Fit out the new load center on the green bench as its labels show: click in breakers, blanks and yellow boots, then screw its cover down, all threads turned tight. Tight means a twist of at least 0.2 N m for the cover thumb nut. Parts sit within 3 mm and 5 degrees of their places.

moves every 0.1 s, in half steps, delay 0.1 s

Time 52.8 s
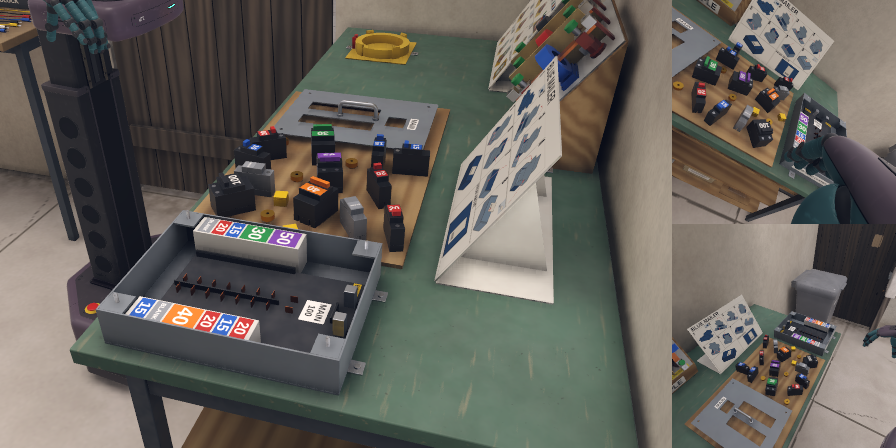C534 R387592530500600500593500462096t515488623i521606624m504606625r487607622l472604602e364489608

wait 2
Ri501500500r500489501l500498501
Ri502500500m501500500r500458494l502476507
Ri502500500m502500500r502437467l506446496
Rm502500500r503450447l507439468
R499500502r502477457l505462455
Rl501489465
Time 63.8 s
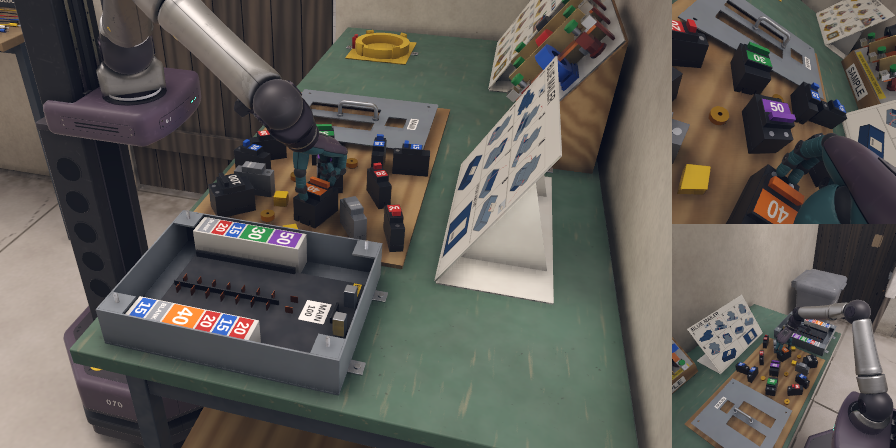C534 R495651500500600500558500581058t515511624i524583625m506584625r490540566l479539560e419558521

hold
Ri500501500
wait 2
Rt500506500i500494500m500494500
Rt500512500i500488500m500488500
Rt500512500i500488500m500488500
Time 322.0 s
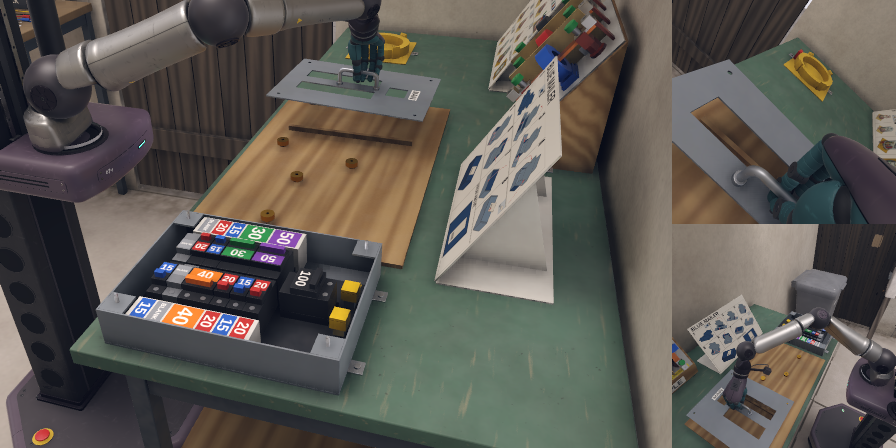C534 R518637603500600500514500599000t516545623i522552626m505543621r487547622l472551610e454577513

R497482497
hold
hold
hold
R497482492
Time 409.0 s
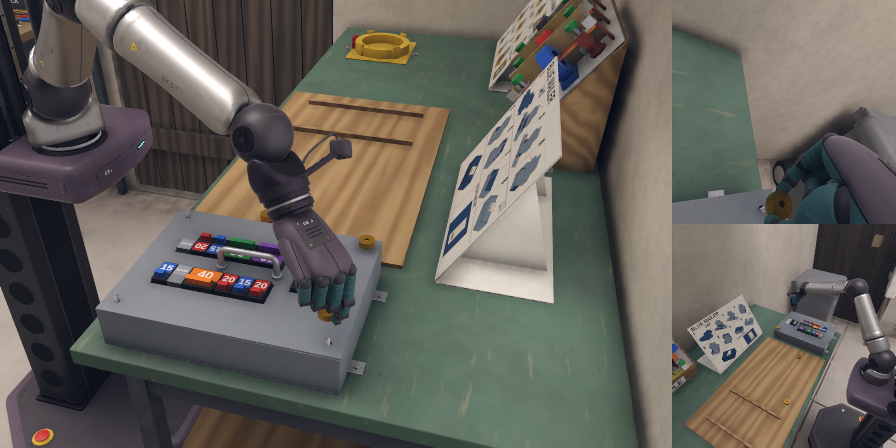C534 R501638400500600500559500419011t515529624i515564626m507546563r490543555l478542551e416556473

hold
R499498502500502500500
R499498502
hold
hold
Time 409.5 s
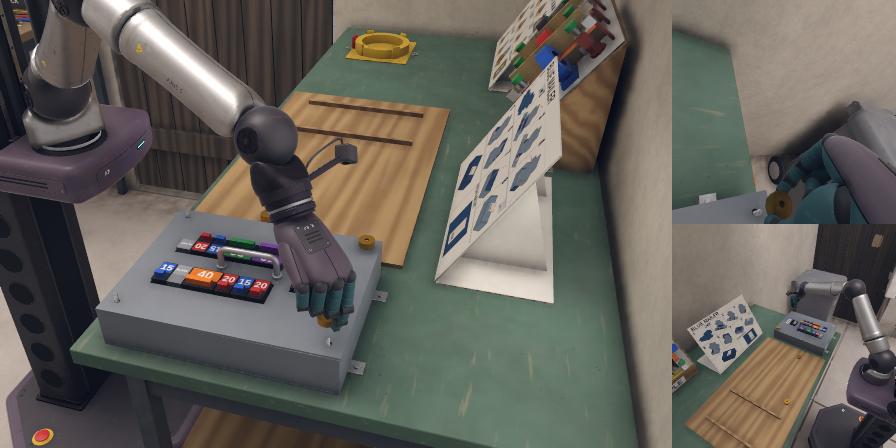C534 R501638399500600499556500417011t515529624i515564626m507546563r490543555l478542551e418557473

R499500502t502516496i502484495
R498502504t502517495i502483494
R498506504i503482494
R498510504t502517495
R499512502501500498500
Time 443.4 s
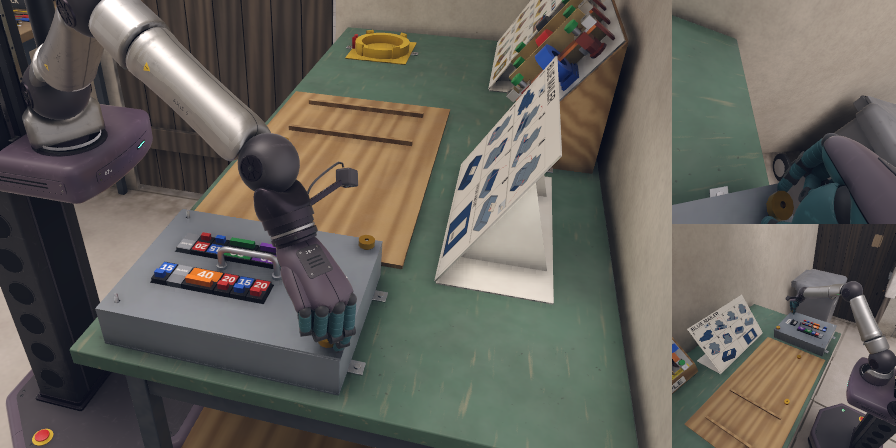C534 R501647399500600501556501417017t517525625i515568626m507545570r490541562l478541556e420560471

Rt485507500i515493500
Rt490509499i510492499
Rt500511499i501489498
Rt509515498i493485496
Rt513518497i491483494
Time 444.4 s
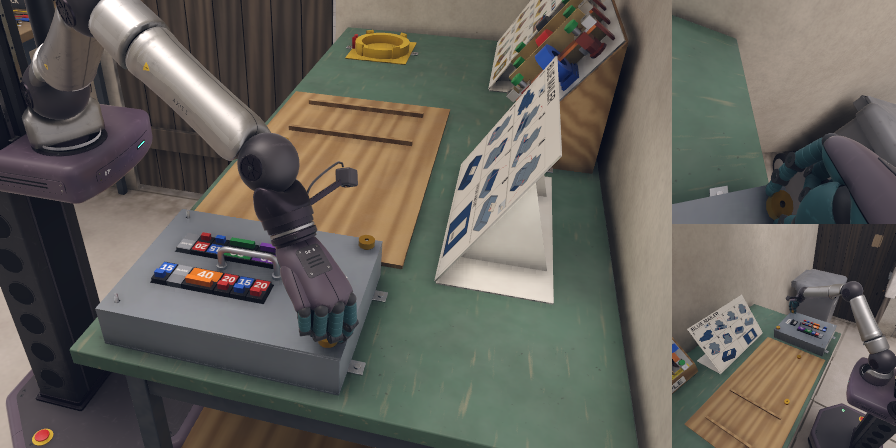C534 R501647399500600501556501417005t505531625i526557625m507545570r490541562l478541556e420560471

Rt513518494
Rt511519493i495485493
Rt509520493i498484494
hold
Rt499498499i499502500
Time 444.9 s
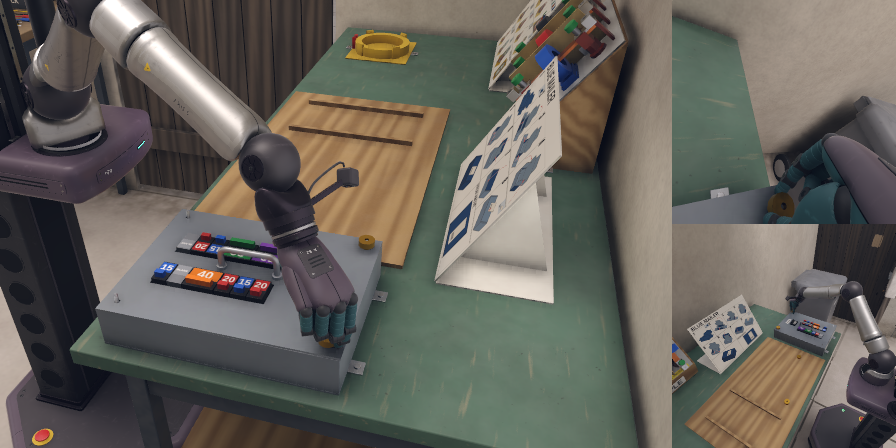C534 R502647399500600501556500417008t518530625i516562626m507545570r490541562l478541556e420560471

Rt498494500i499505500
Rt497494500i499505500
Rt493496500i503503500
Rt487501500i510499500
Rt484505500i514495500
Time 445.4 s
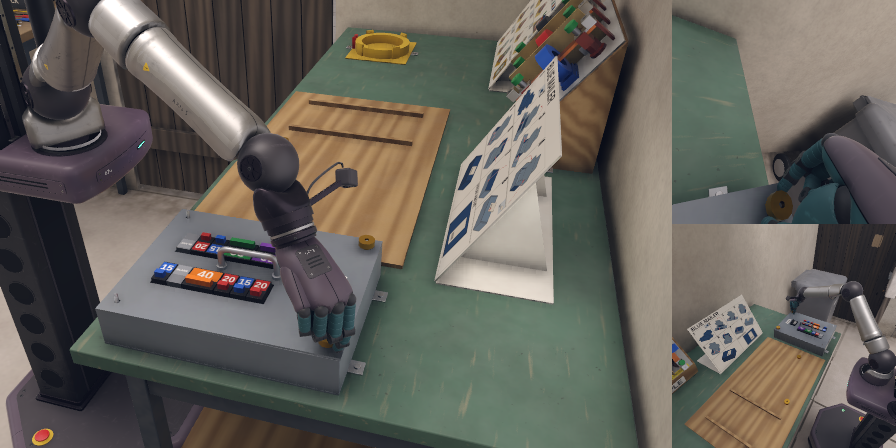C534 R501647399500600501556500417016t516525624i516567626m507545570r490541562l478541556e420560471

Rt486507500i512493500
Rt496510500i504491499
Rt507514499i496487497
Rt514517497i492483494
R499498502t516513498i493488495
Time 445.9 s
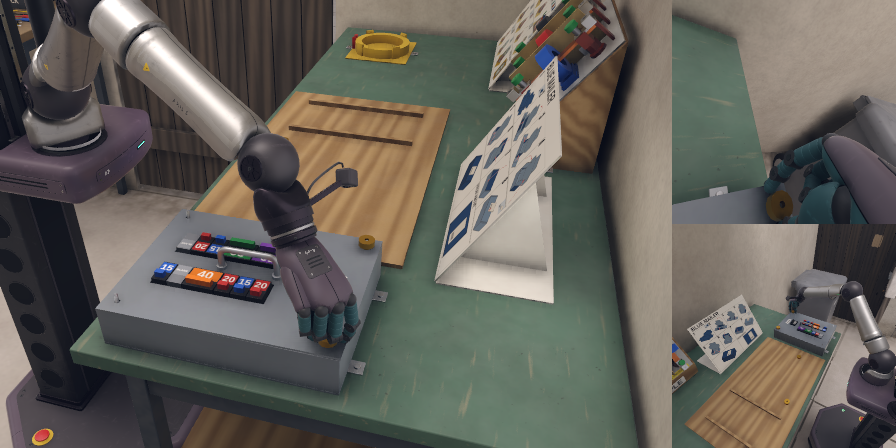C534 R501647399500600501556501417003t500533625i529557625m507545570r490541562l478541556e420560471

Rt516512498
Rt516513497
Rt515515496i494487494
Rt514516495i494486494
Rt514517494i494485493
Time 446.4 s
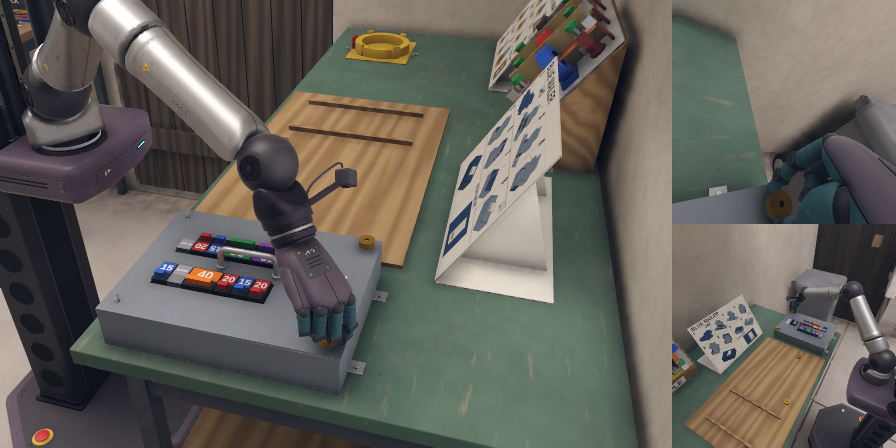C534 R501647399500600501556501417007t506531625i526559626m507545570r490541562l478541556e420560471

Rt513519493i495484493
hold
Ri499482494
Rt502500499i498501500
Rt502497499i499503500
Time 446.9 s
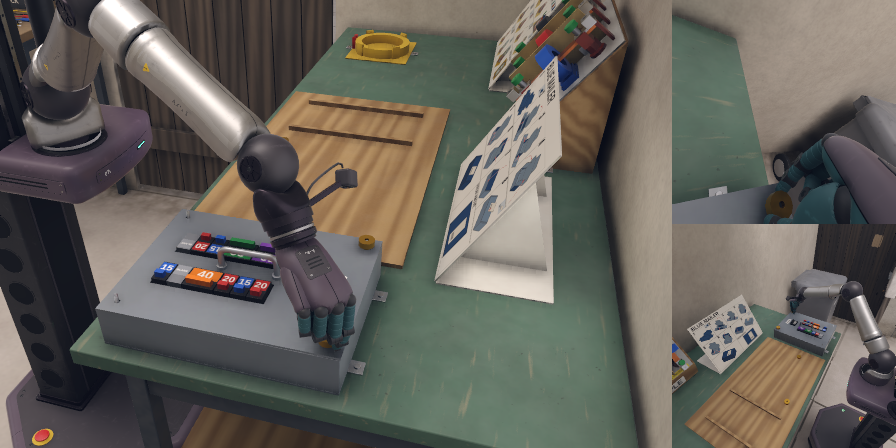C534 R501647399500600501556500417010t516529625i516563626m507545570r490541562l478541556e420560471

Rt501496500i499504500
Rt498497500i502503500
Rt491499500i508500500
Rt485503500i513497500
Rt485507500i514493500
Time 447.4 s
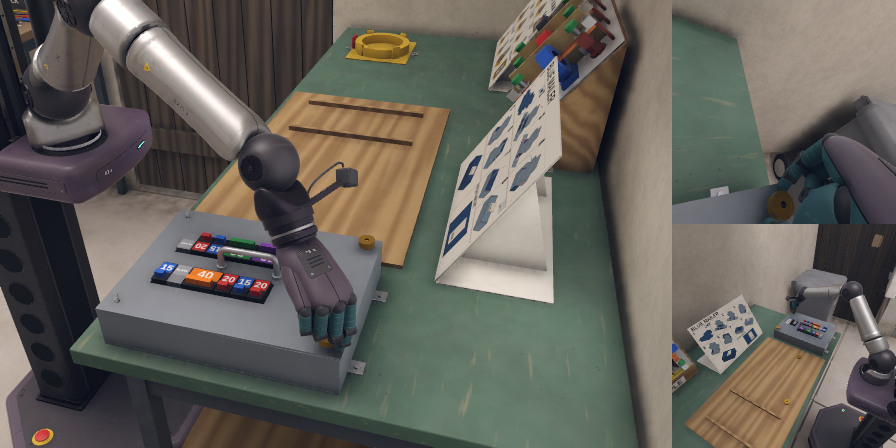C534 R501647399500600501556501417016t514525624i518568626m507545570r490541562l478541556e420560472

Rt492509500i508492499
Rt503512499i499488497
Rt511516498i492484495
Rt513517497i491484495
Rt515512498i493488496
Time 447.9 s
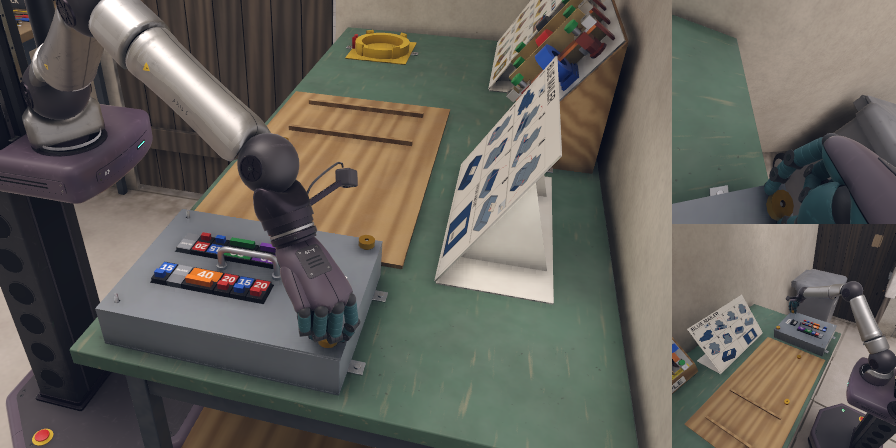C534 R501647399500600501556501417002t502534625i529557625m507545570r490541562l478541556e420560471

hold
Rt515514496i495488494
Rt515515495i495487493
Rt514517494i494486493
Rt513518494
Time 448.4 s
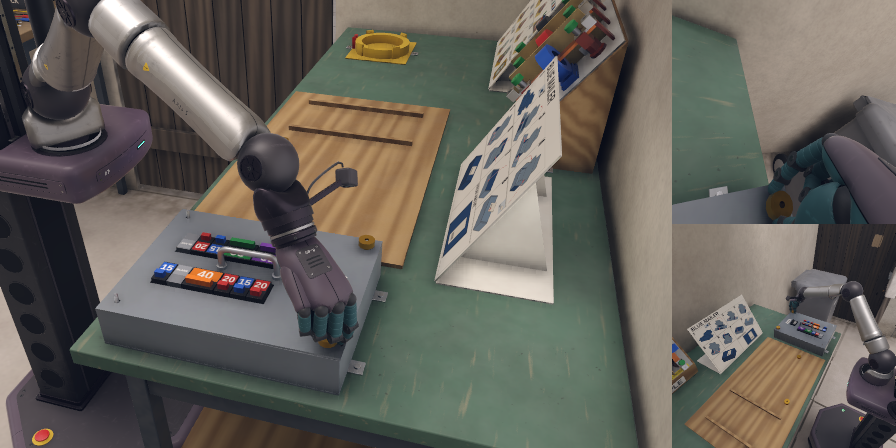C534 R501647399500600501556500417007t507531625i525560625m507545570r490541562l478541556e420560471

Rt512519494i495483494
Rt511520493
hold
Rt500498499i499502500
Rt498494500i499504500
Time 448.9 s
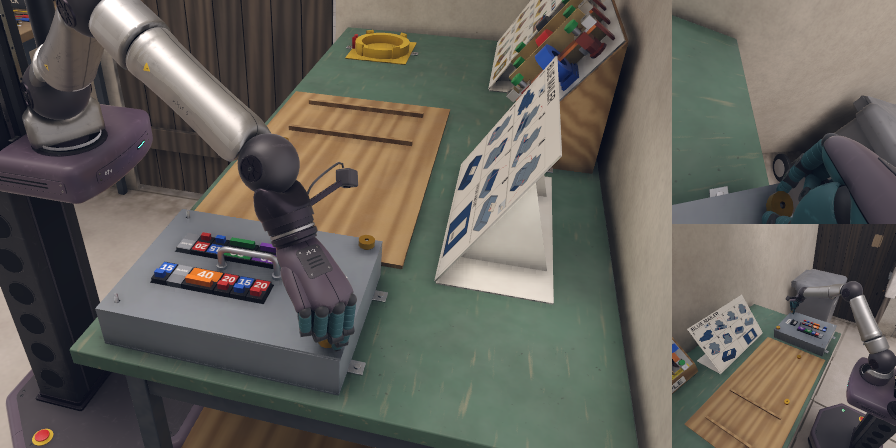C534 R501647399500600501556500417009t519531625i515564626m507545570r490541562l478541556e420560471

Rt497494500i500504500
Rt492497500i505502500
Rt487502500i512498500
Rt484506500i515494500
Rt489508500i511492499
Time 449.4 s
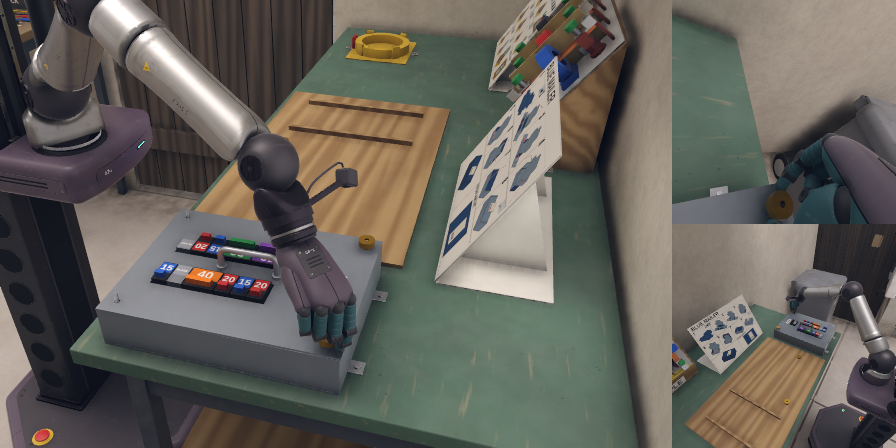C534 R501647399500600501556500417016t511525624i520568626m507545570r490541562l478541556e420560471

Rt498510499i502490498
Rt508514498i494486496
Rt513518497i491483494
R500498500t515513498i494488496
Ri495489496
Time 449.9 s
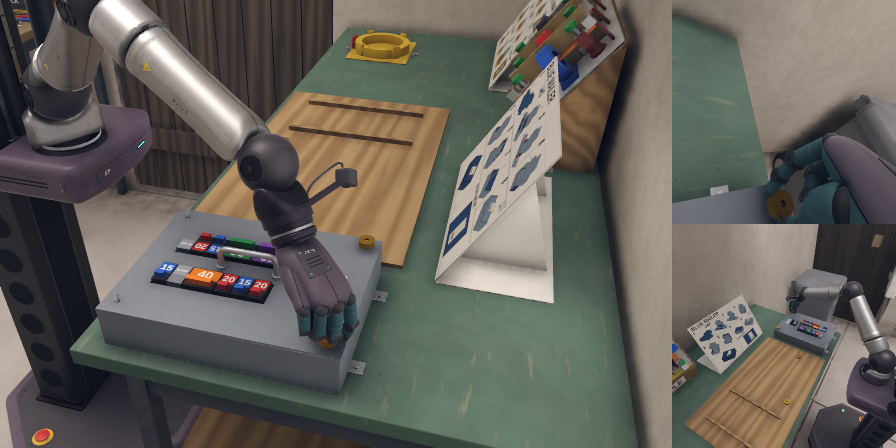C534 R501647399500600501556501417003t502533625i527556625m507545570r490541562l478541556e420560471

Rt515513497i495489495
Rt514515496i494488495
Rt513516495i493488494
Rt513518494
Rt511519493i495486494
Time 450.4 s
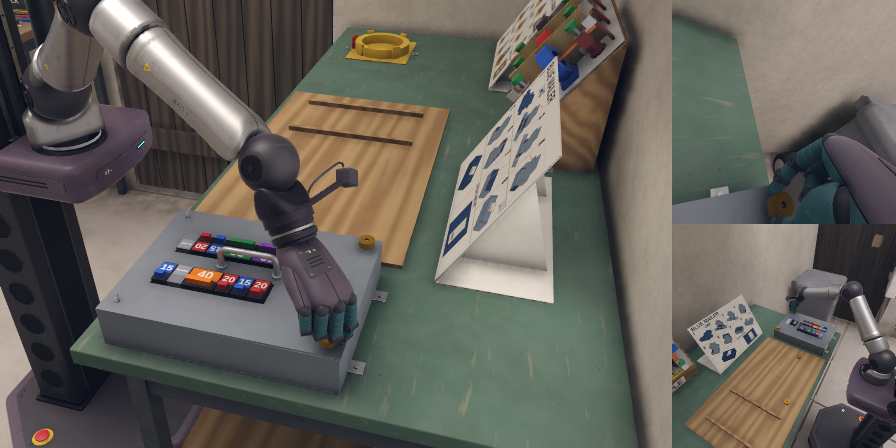C534 R501647399500600501556500417007t509530625i524559625m507545570r490541562l478541556e420560471

Rt509520493
hold
Rt500498499i498502500
Rt499495499i498505500
Rt498494500i498506500
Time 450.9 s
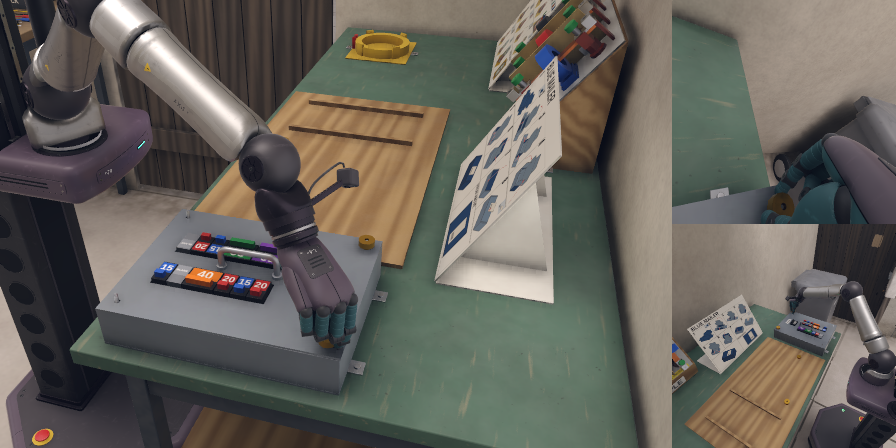C534 R502647399500600501556500417009t519530625i517562626m507545570r490541562l478541556e420560471

Rt494496500i502504500
Rt488500500i508500500
Rt484504500i514496500
Rt486507500i513493500
Rt494509500i506491499
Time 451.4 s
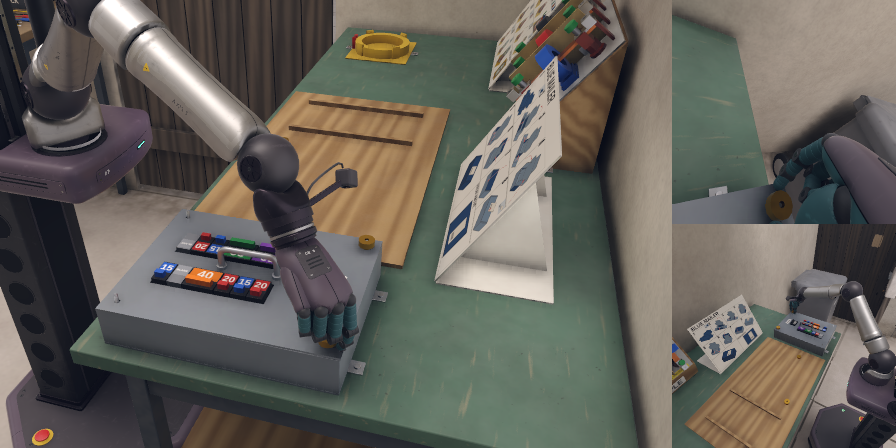C534 R501647399500600501556500417015t507526624i524567626m507545570r490541562l478541556e420560471

Rt505513499i497487497
Rt512517498i492483495
Rt516513499
Rt515513498i494489496
Rt515514497i494489495
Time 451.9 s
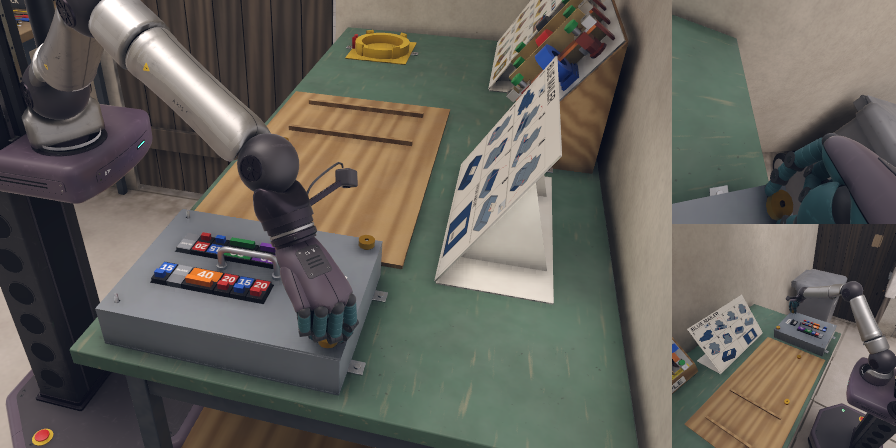C534 R501647399500600501556501417003t503532625i528556625m507545570r490541562l478541556e420560471

Rt513515496
Rt513516495i494488494
Rt513517494i494487494
Rt512518493i494486494
Rt510519493i496485494
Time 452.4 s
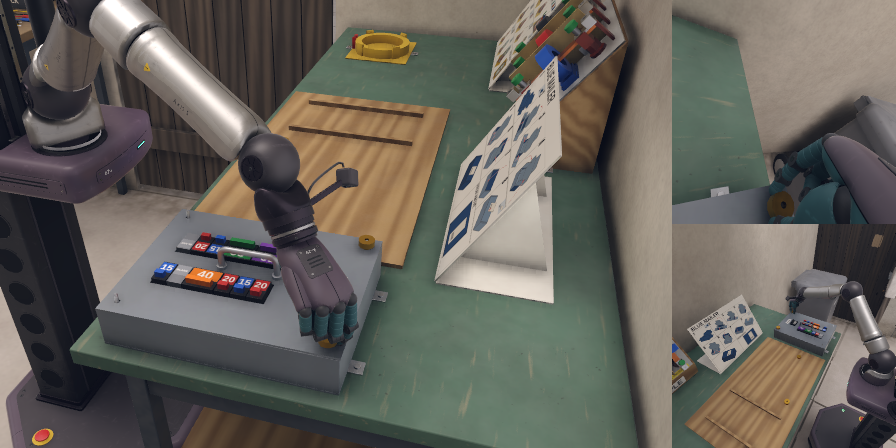C534 R501647399500600501556501417008t511530625i522559625m507545570r490541562l478541556e420560471

hold
Rt500499499i497502500
Rt498496500i498504500
Rt498494500i498506500
Rt496496500i500504500
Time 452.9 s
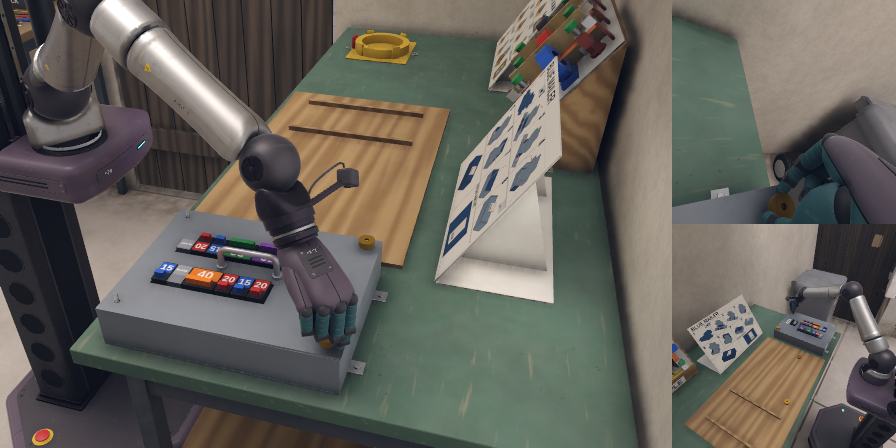C534 R502647399500600501556500417011t519529624i515564626m507545570r490541562l478541556e420560471

Rt491498500i506502500
Rt486503500i513497500
Rt485506500i515494500
Rt490508500i509492500
Rt500511499i500489498
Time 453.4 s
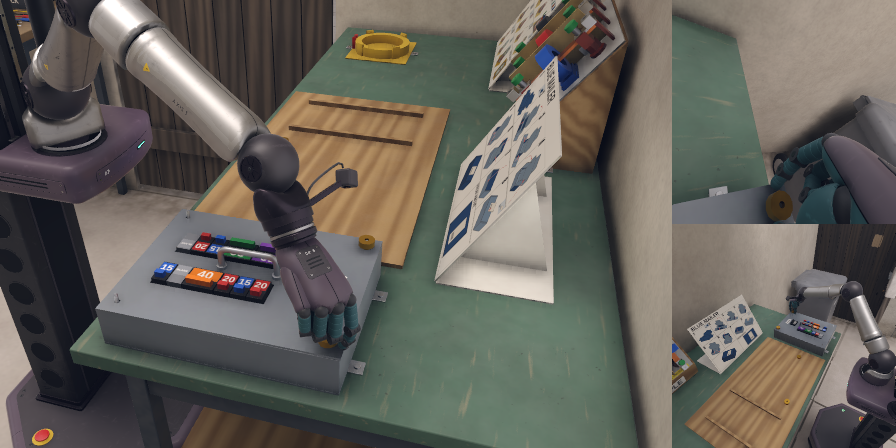C534 R501647399500600501556501417013t504527625i527565626m507545570r490541562l478541556e420560471

Rt510516498i494485495
Rt514518497i492483494
Rt516512498i494488496
Rt515513498
Rt515514497i494488495
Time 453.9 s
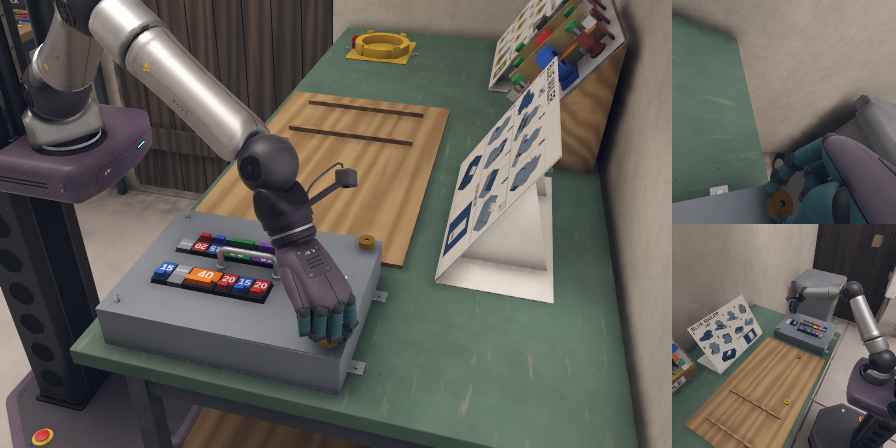C534 R501647399500600501556501417003t503533625i528556625m507545570r490541562l478541556e420560471

Rt513515495i493488494
Rt513516494
Rt513518493i494487493
Ri496486494
R496498500i497485494
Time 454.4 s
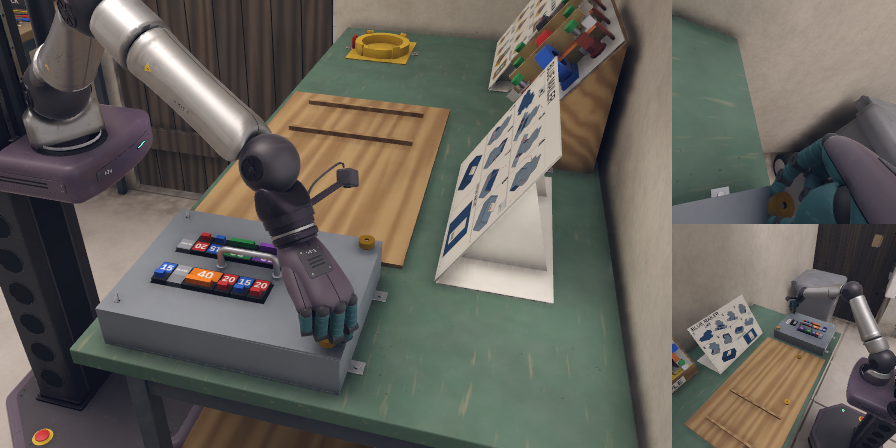C534 R502648399500600501556501417008t512530625i522560625m507545570r490541562l478541556e420560471

Rt506519493
Rt500498499i496503500
Rt499494500i497506500
Rt498494500
Rt493496500i503503500
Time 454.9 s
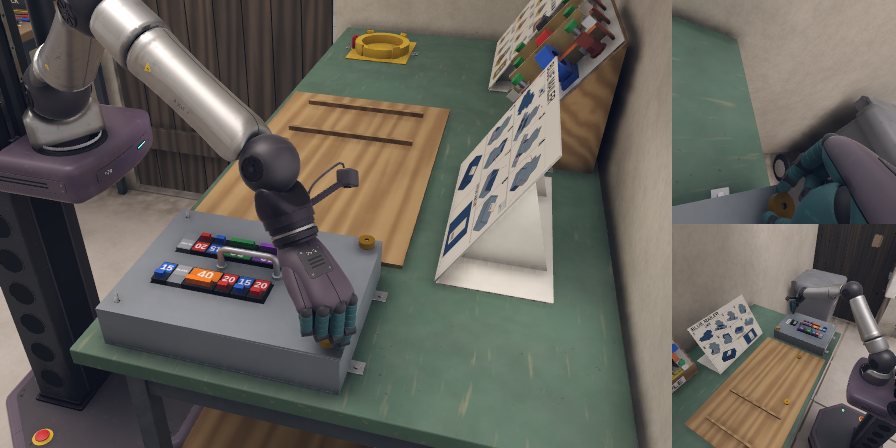C534 R501648399500600501556500417012t518529624i515565626m507545570r490541562l478541556e420560471

Rt487501500i510499500
Rt484505500i515495500
Rt487507500i513493500
Rt496510500i504491499
Rt506514499i495487497
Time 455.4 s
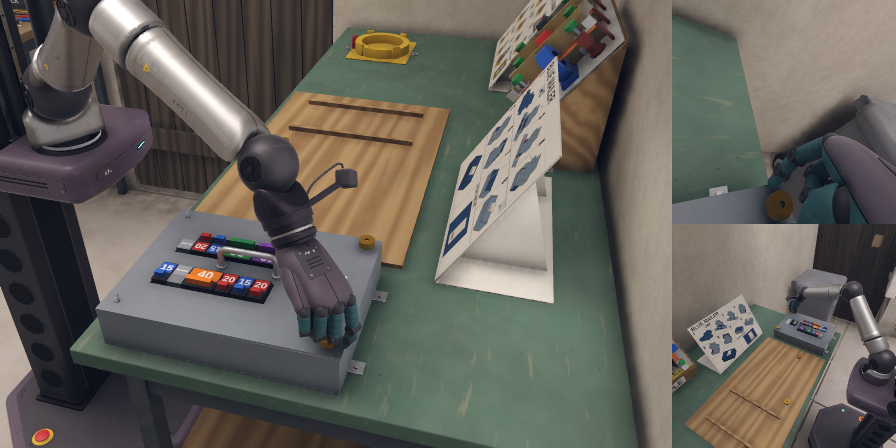C534 R501647399500600501556501417011t501529624i530563626m507545570r490541562l478541556e420560471

Rt513517497i491483494
Rt516513499i493488496
Rt516512498
Rt515513497
Rt513515495i495488494
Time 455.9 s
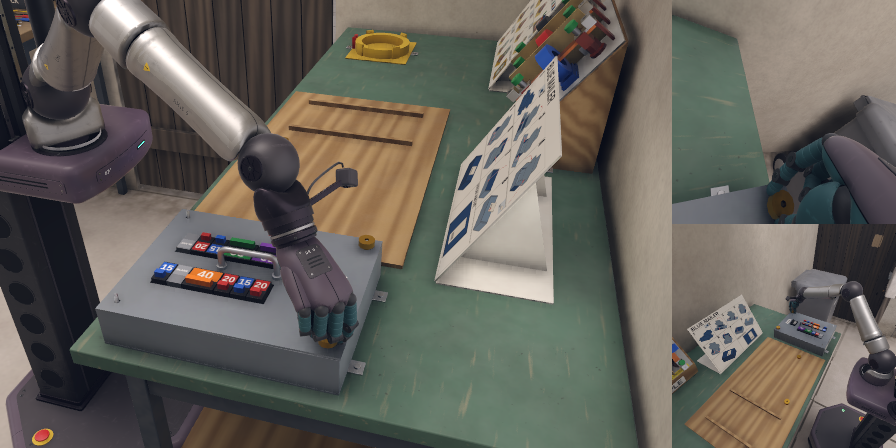C534 R501647399500600501556501417005t505532626i526558625m507545570r490541562l478541556e420560472

Rt512516495i494487494
Rt512518494
Rt511519493i496485494
Ri497484494
hold
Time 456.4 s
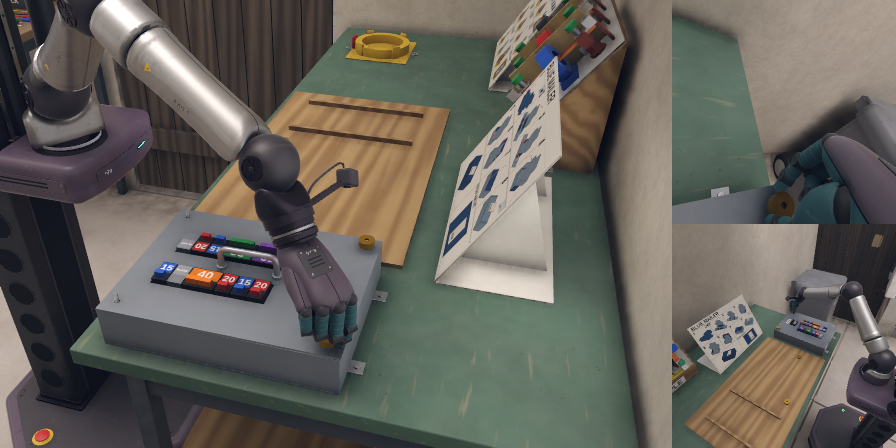C534 R501648399500600501556500417008t515530625i520561626m507545570r490541562l478541556e420560471

Rt499499499i497502500
Rt497495500i499504500
Rt497494500i499505500
Rt495495500i502503500
Rt490499500i508501500
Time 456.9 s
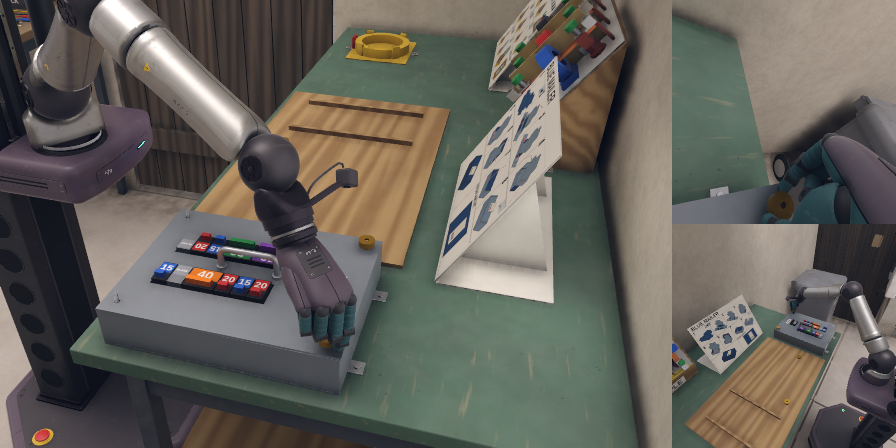C534 R501647399500600501556500417014t518527624i515566626m507545570r490541562l478541556e420560471

Rt485503500i513497500
Rt485507500i514493500
Rt492509500i508492500
Rt503512499i499488498
Rt511516498i492484495
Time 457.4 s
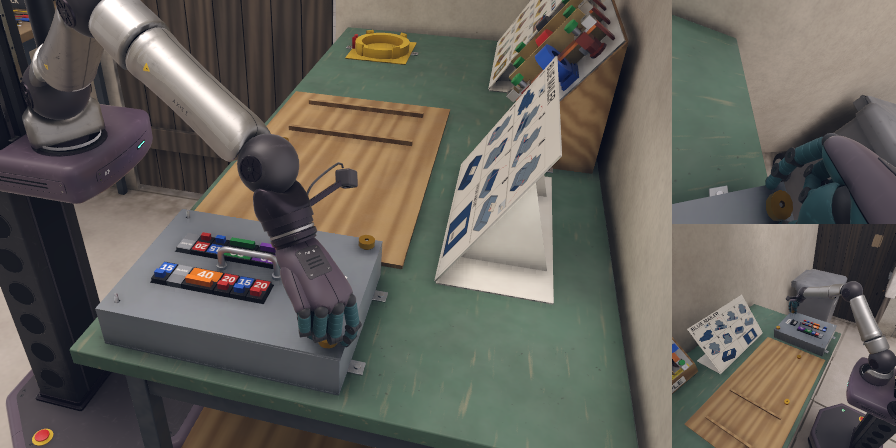C534 R501648399500600501556501417008t500531625i531562626m507545570r490541562l478541556e420560471

Rt514518497i492483494
Rt516512498i494488495
Ri494489495
Rt516513497i493488494
Rt515515495i493487493
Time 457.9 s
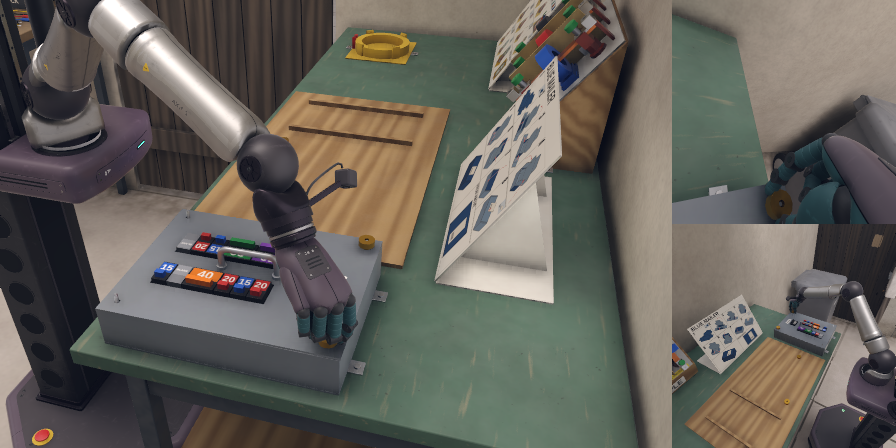C534 R501647399500600501556501417004t504532625i527558625m507545570r490541562l478541556e420560471

Rt514517494i494486493
Ri494485493
Rt512519493
Ri498482494
Rt508520493
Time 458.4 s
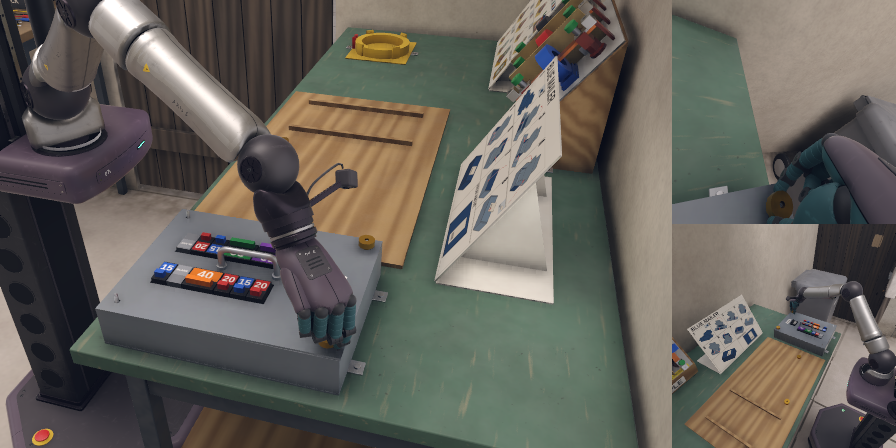C534 R501648399500600501556501417010t513529625i518563625m507545570r490541562l478541556e420560471

Rt502498499i498502500
Rt501495500i499504500
Rt499495500i499504500
Rt494498500i505502500
Rt487502500i511498500
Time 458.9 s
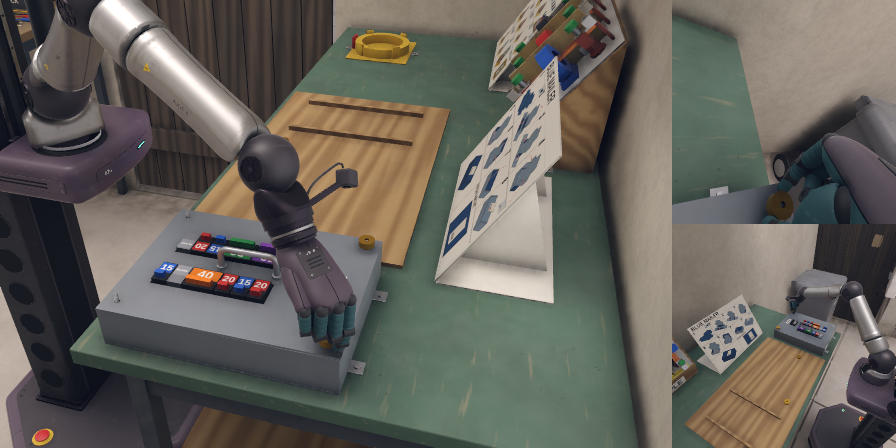C534 R501648399500600501556500417016t517526624i515567626m507545570r490541562l478541556e420560471

Rt485506500i515494500
Rt489508500i511493500
Rt498510500i503491499
Rt508515498i495486496
Rt513517497i491483494
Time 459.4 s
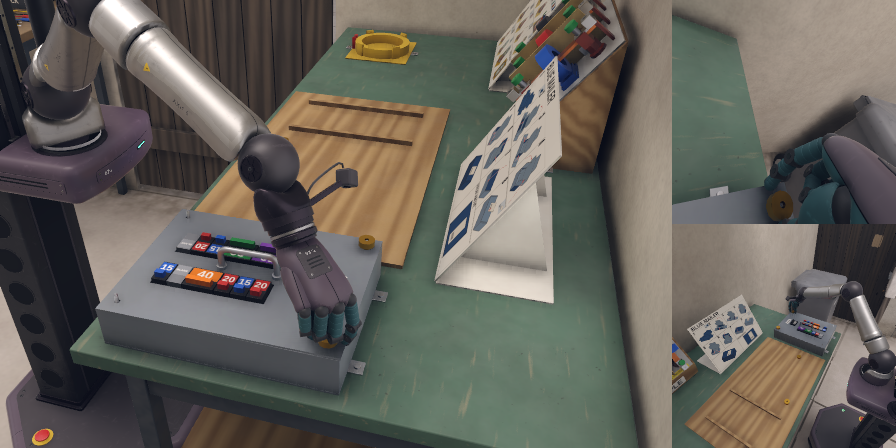C534 R501647399500600501556501417006t500532625i530560626m507545570r490541562l478541556e420560471

Rt515512498i493488495
Rt515512498
Rt515513497i494488495
Rt514515496i494487494
Rt514516495
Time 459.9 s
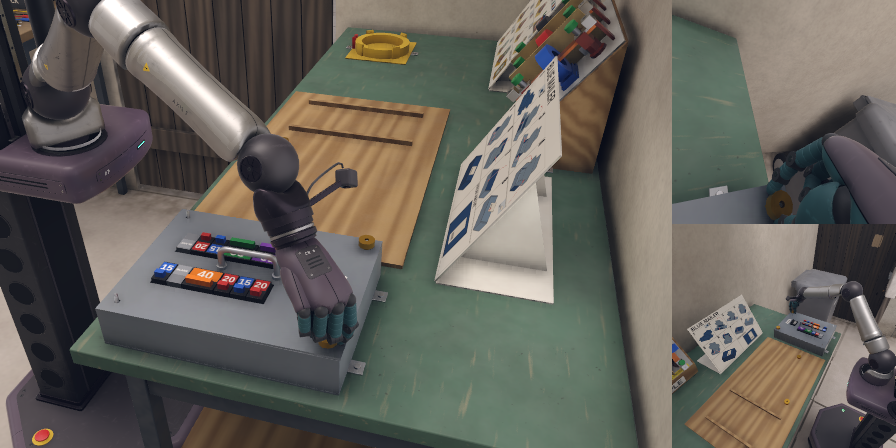C534 R501647399500600501556500417006t505532625i526559626m507545570r490541562l478541556e420560471

Rt514517494i495484493
Rt513518493
Rt511519493i496482493
Rt508520493i499482494
Rt501499500i498501500
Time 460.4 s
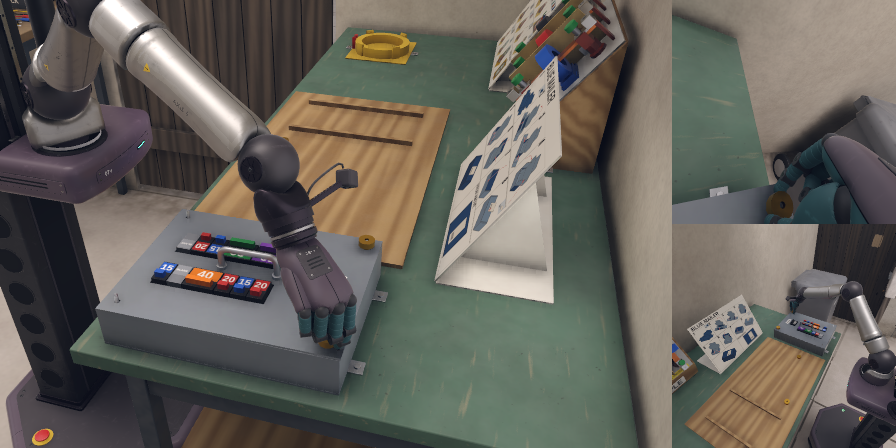C534 R501648399500600501556500417010t516529625i517563626m507545570r490541562l478541556e420560471

Rt499496500i499504500
Rt498495500i499504500
Rt495496500i503502500
Rt489500500i509500500
Rt484504500i514496500
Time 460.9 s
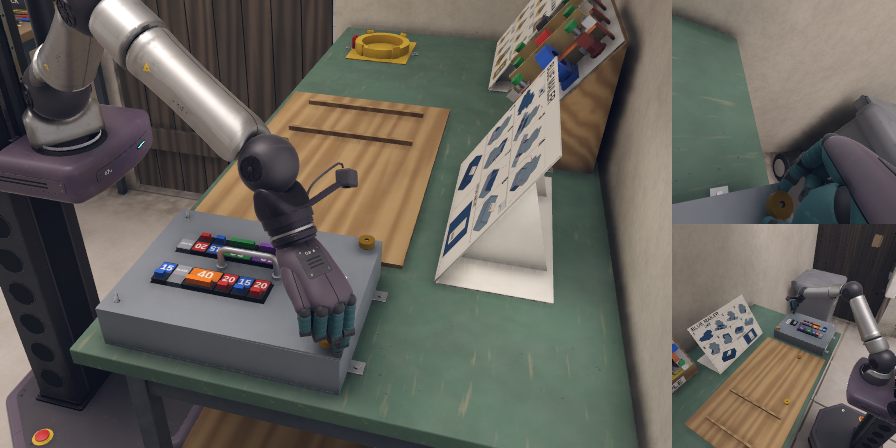C534 R501648399500600501556500417016t516525625i515568626m507545570r490541562l478541556e420560471

R499500502t485507499i513493499
Rt494509499i506491499
Rt505513499i497488497
Rt512517498i492484495
Rt516513499
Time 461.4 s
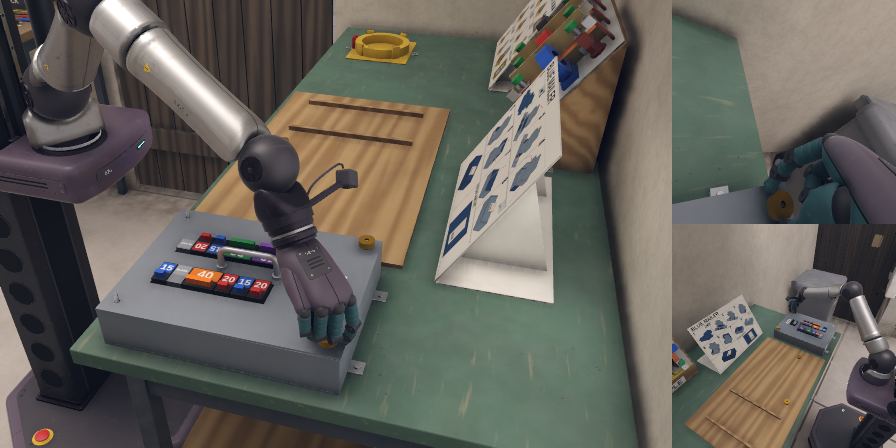C534 R501648399500600501556501417004t500533624i529558625m507545570r490541562l478541556e420560471

hold
Rt515513497i494489495
Rt514514496i494488495
Rt514516495i494488494
Rt512517494i494487494
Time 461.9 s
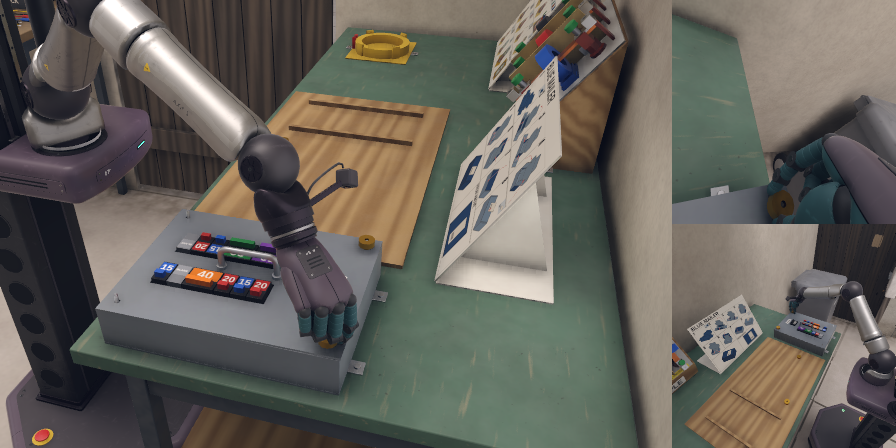C534 R501648399500600501556501417006t507531625i525558625m507545570r490541562l478541556e420560471

Rt511518493
Rt510519493i496485494
hold
Rt501499499i497502500
Rt499496500i499504501
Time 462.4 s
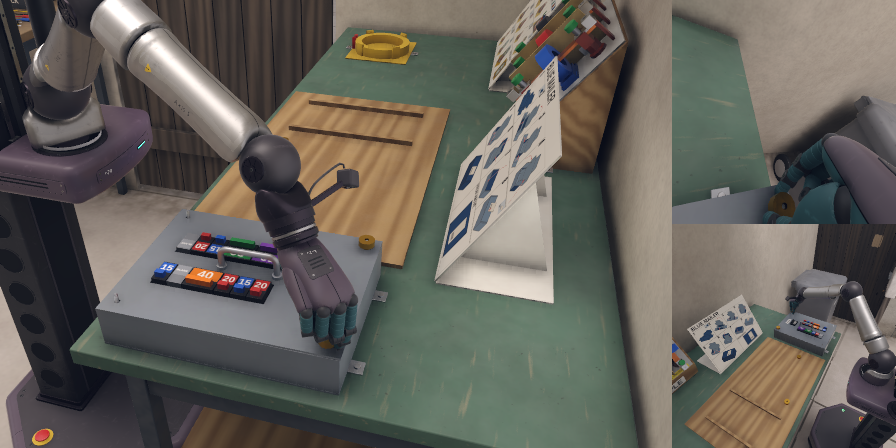C534 R502648399500600501556500417008t518531625i516562625m507545570r490541562l478541556e420560471

Rt498494500i498506500
Rt496495500i500504500
R497498501t491498500i506501500
Rt486503500i513497500
Rt485507500i515493500
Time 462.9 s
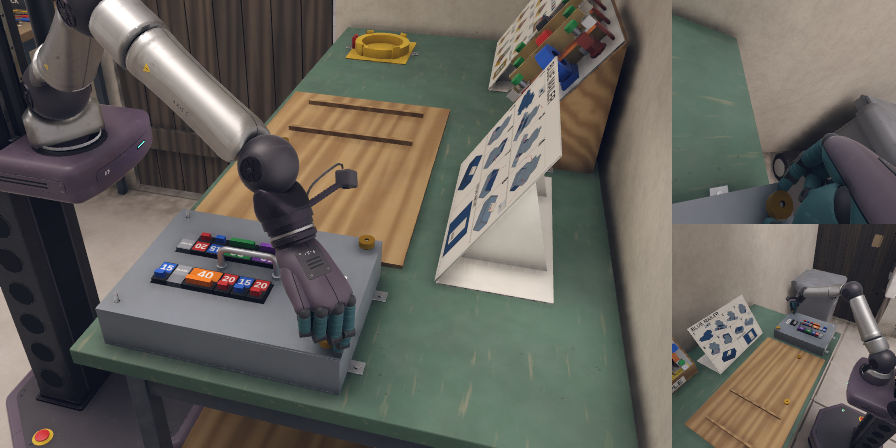C534 R501648399500600501556500417017t514525624i517568626m507545570r490541562l478541556e420560471

Rt490508500i509492499
Rt500511499i500489498
Rt510515498i493485496
Rt514518497i492483494
Rt516512499i494488496
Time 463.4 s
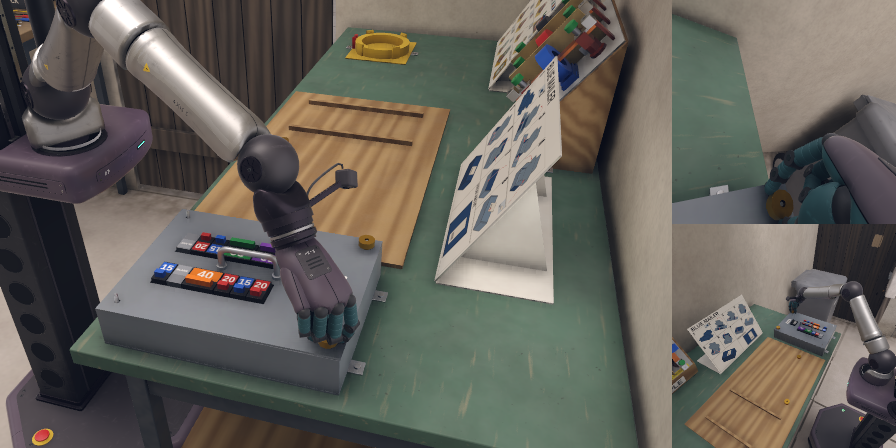C534 R501648399500600501556501417003t501533624i528557625m507545570r490541562l478541556e420560471

Rt515513498i494489495
Rt514514497i493489495
Rt513515495i493488494
Rt513517494
Rt512518493i496486493
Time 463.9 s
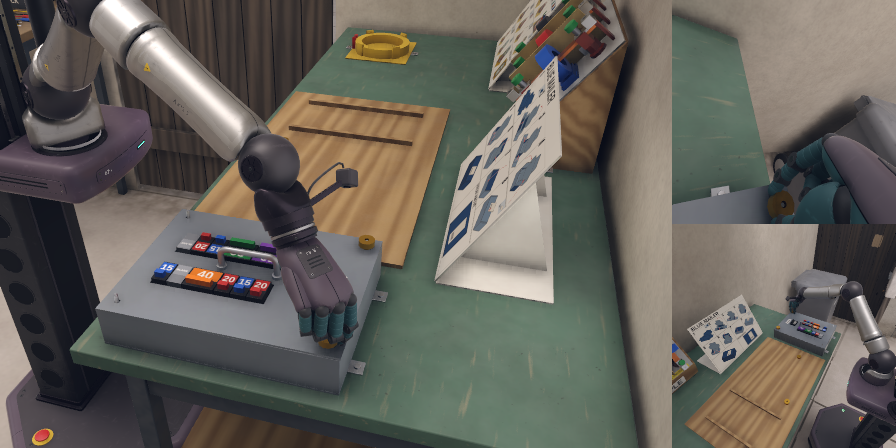C534 R501648399500600501556501417007t508530626i524559626m507545570r490541562l478541556e420560472

Ri497485494
Rt508519493i497484494
hold
Rt500497500i497503500
Rt498493500i499505500
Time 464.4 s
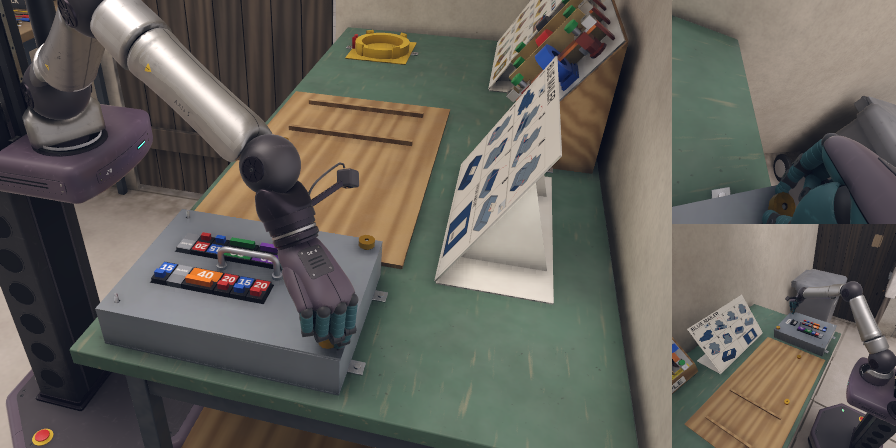C534 R502648399500600501556500417007t519532624i515562625m507545570r490541562l478541556e420560471

Ri499505500
Rt493496500i504503500
Rt487501500i510499500
Rt484505500i515495500
Rt487507500i513493500
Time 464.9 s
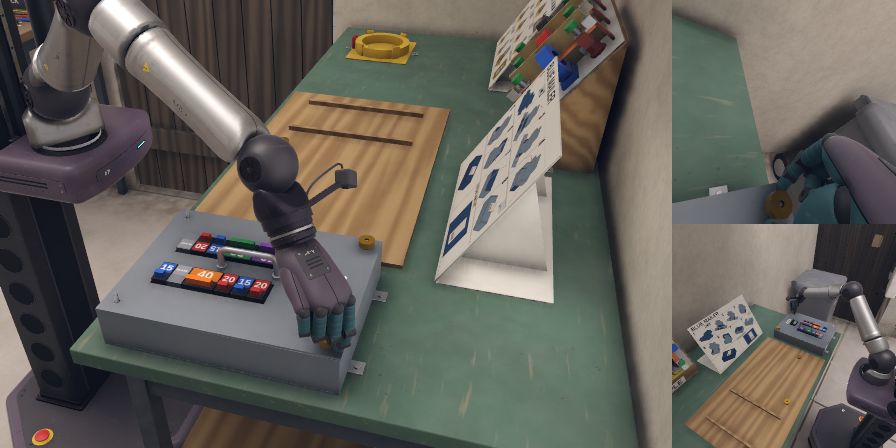C534 R501648399500600501556500417016t512525625i519567626m507545570r490541562l478541556e420560471

Rt496510500i504491499
Rt506514499i495487497
Rt513517497i491483494
Rt516512498i493488496
Rt516512498
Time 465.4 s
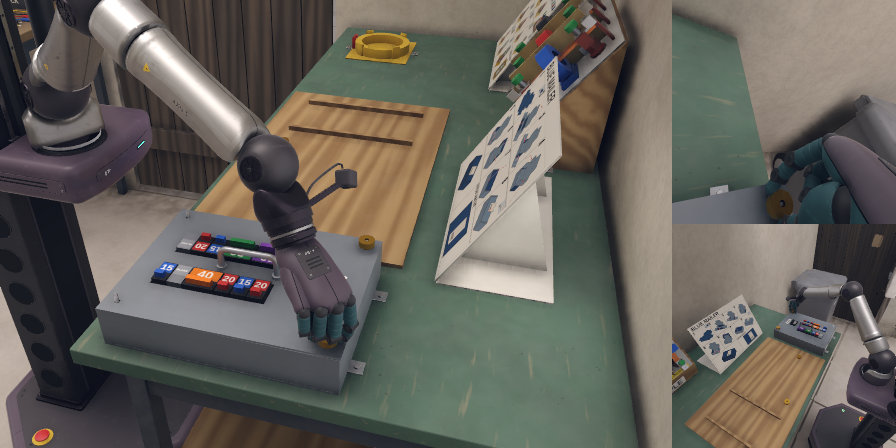C534 R501648399500600501556501417002t501534625i528557625m507545570r490541562l478541556e420560471

Rt516513497i495488495
Rt513515496i495488495
Rt513516495i494488494
Rt513517494i494487494
Rt512518493i495487494
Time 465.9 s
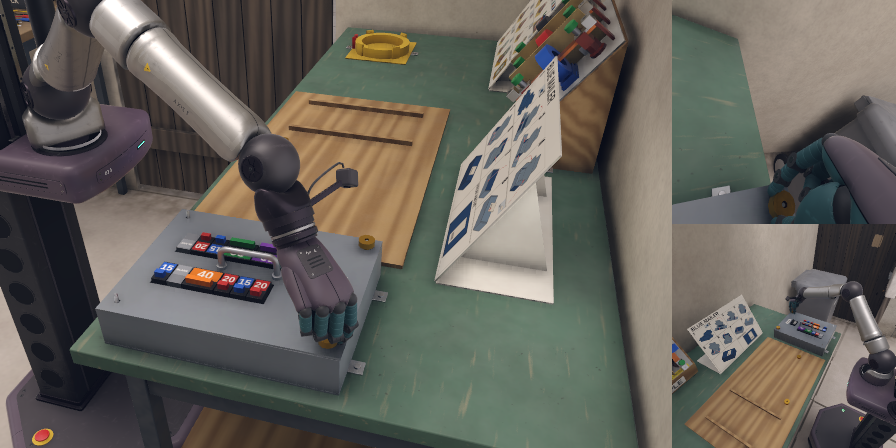C534 R502648400500600501556501417006t508531625i523558625m507545570r490541562l478541556e420560472

Rt512519493
hold
Rt508518495i500486495
Rt499504498i499495498
Rt498492501i498506501
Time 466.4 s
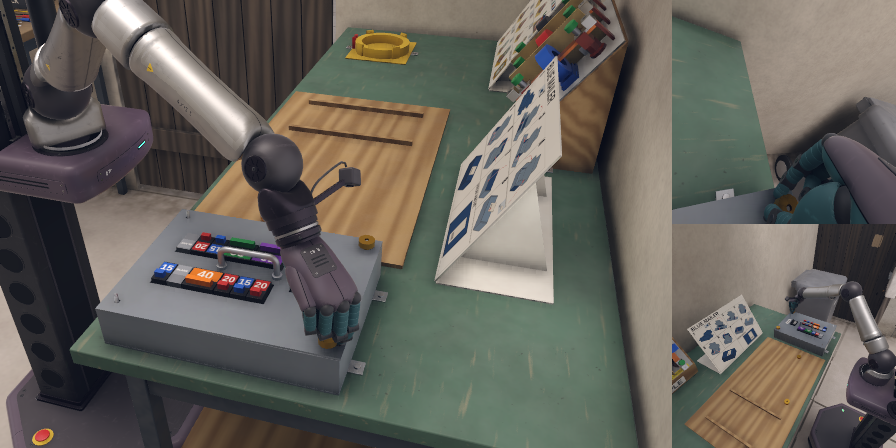C534 R503648400501600501557500418001t519536623i517559625m507545570r490541562l478541556e420560472

Rt498488501i497509501
hold
hold
Rt498498500
Ri500501499
